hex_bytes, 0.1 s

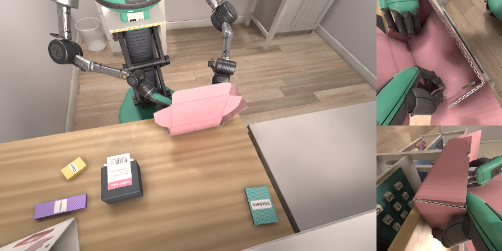R -53 679 443, 12 70 -71, 99 0 17, 6, tips 13 34 124, 20 53 124, 4 56 124, -12 56 122, -28 55 109. L 156 665 499, 46 89 -6, 82 -39 42, 17, tips 16 -54 118, 25 -74 126, 3 -99 123, -12 -70 122, -27 -72 109. Base. Camera 1447, 4 84 53, 100 -5 0

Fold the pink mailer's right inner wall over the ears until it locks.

7F58007F88048167FBFFF8008008008008008008008008008008008008008008007F980B7E18148017FBF6E7F38478218017D98017FB80B7F28007F2802800800800800800800
